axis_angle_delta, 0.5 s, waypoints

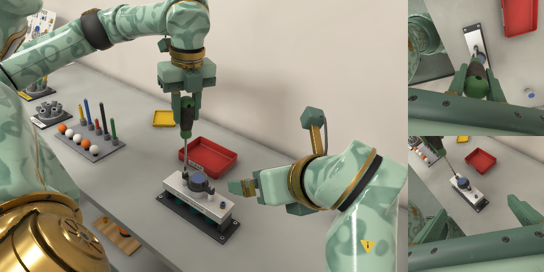R 417 -259 271, 30 69 -66, 92 -39 0, 110. L 431 -24 283, 0 0 -100, 95 -31 0, 32. Base. Camera 80 -455 614, 57 60 -57, 75 -66 5

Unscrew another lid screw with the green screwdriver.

right position: 0.1 0.1 0.0; rotation: 0.51 -0.86 0.03 0.6; gripper: 11.0
left position: 0.3 -0.3 0.0; rotation: 0.00 0.00 -1.00 63.6; gripper: 0.0
base: 0.0 -0.1 0.0
